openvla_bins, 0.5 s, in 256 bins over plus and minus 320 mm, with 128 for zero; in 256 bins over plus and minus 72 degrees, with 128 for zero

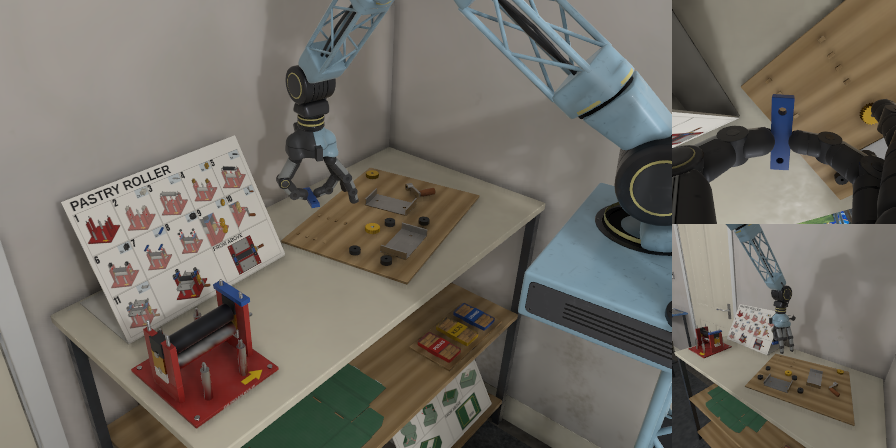R -57 -66 1507, -1 85 53, 95 -16 28, 12, tips 0 -21 158, 30 95 176, 0 14 160, -30 95 176. Camera 1707, -1 -85 -52

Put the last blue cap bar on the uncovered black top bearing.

104 148 81 127 117 123 0 128 128 128 128 128 128 128 128 128 128 128 128
